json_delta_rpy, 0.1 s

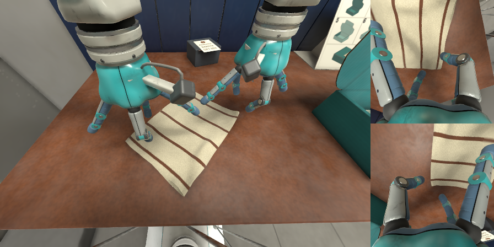R 374 -134 96, -2 -2 -100, 98 20 -2, 45, tips 0 -29 123, 96 0 109, 0 29 123, -96 0 108. L 300 74 97, -3 -2 -100, -98 -21 3, 45, tips 0 29 123, 96 0 108, 0 -29 123, -95 0 110. Base. Head 0 52. Camera 152 0 287, 61 0 -79, 0 -100 0

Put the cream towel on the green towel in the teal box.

{"right": {"position": {"x": -4.9, "y": 3.2, "z": -0.1}, "rotation": {"roll": 0.2, "pitch": -0.2, "yaw": -3.8}}, "left": {"position": {"x": 9.4, "y": 3.1, "z": 0.0}, "rotation": {"roll": 0.2, "pitch": -0.1, "yaw": -3.8}}}
